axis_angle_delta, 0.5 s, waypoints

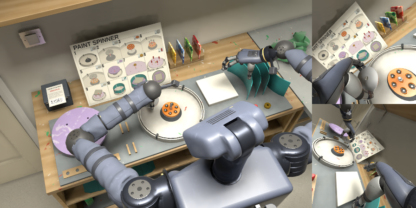R 542 -322 178, 15 20 -97, 57 78 25, 96, tips 15 -12 123, 24 105 124, 6 106 125, -10 40 66, -21 39 60. L 568 71 116, 0 0 -100, -100 -3 0, 69, tips 14 -3 125, 24 -88 126, 6 -87 125, -10 -42 56, -22 -42 51. Base. Camera -208 246 1199, 56 -15 -82, -30 -95 -3

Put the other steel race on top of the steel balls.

right position: 0.0 0.0 0.0; thumb: 0.0 0.0 0.0; index: -0.1 0.0 0.0; middle: 0.0 0.0 0.0; ring: 0.0 0.0 0.0; little: 0.0 0.0 0.0
left position: -3.8 -8.5 -0.5; rotation: 0.09 0.82 -0.57 0.1; gripper: 5.5; thumb: 0.2 -1.8 0.0; index: -0.1 1.0 0.0; middle: 0.0 0.8 -0.1; ring: 0.0 -0.1 0.0; little: 0.1 0.1 0.0
base: 0.0 0.0 0.0
